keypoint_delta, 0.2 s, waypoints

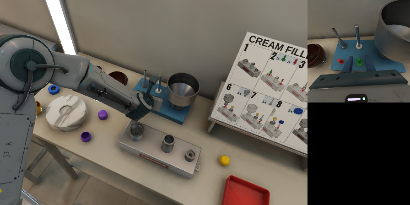R 37 691 532, 24 67 70, 94 2 -34, 35. Camera 765, 5 81 59, 100 -6 0

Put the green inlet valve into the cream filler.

R501507503
